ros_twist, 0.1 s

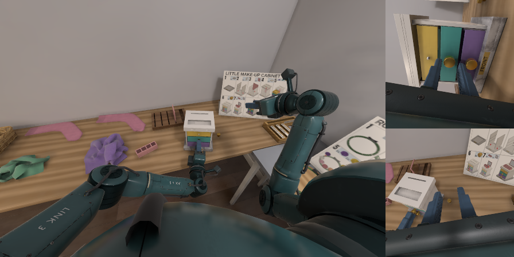R 467 -362 302, 84 10 -53, 15 -99 4, 29. L 494 -152 81, 95 -30 0, 5 15 -99, 30. Base. Head -15 44. Camera 109 -21 587, 69 -19 -69, -26 -97 0

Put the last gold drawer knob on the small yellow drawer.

right_twist: {linear: {x: 0.058, y: 0.028, z: -0.051}, angular: {x: -0.84, y: -0.35, z: 1.24}}
right_gripper: {position: 0.029}
left_twist: {linear: {x: -0.122, y: 0.125, z: 0.036}, angular: {x: -0.32, y: 0.09, z: 0.09}}
left_gripper: {position: 0.030}
cmd_vel: {linear: {x: 0.000, y: 0.000}, angular: {z: 0.00}}
head: {pan: 0.00, tilt: 0.00}
